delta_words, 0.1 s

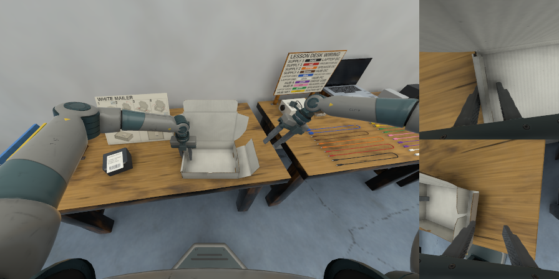R 322 549 485, -42 91 0, 91 42 0, 62. L -135 680 483, 0 100 0, 100 0 0, 34. Base. Head 0 47. Camera 698, 0 73 68, 100 0 0

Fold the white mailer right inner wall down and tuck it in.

R left 10 down 30 tipleft 2 L left 5 near 1 tipaway 0
